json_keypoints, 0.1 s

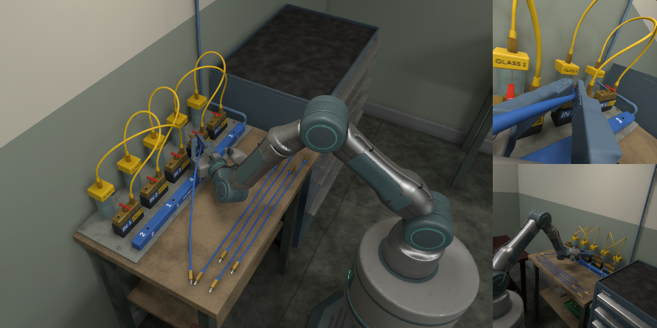R 764 -36 112, 81 -58 1, -58 -81 0, 4. Base. Camera 175 866 1051, 30 -65 -70, -90 -44 3
{"arm": {"points": [666.4, 34.5, 111.2, 770.9, -25.8, 112.4, 756.7, -45.5, 112.5]}, "base": [0.0, 0.0, 0.000]}

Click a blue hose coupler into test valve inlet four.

{"arm": {"points": [657.8, 40.4, 126.5, 761.1, -21.5, 127.6, 749.4, -37.7, 127.7]}, "base": [0.0, 0.1, 0.000]}
